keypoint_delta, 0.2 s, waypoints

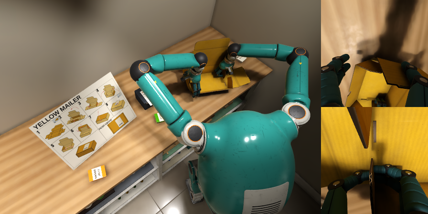R 399 972 857, -2 99 10, -98 0 -21, 0, tips 0 -10 128, 12 4 130, -12 5 129. L 170 888 701, -6 99 13, -42 -14 90, 119, tips 0 71 144, 12 -65 147, -12 -65 147. Base. Camera 976, 0 85 53, 100 0 0

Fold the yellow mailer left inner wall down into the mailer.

R500507500501499498501499498t500516489i500487492m500486492 L512518478492458547477517546t500501500i500499500m500499500 B500500500
